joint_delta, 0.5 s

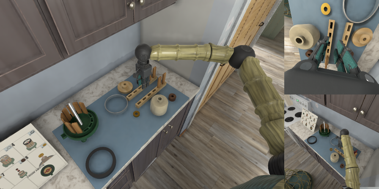R joints 92 53 89 96 91 91 -37, 786 -318 188, -1 -1 -100, 99 -17 -1, 26. Torso joints 756. Base. Camera 336 187 923, 42 -46 -78, -74 -68 0

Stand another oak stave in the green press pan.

R489582498477489490331500 T505 B500500500
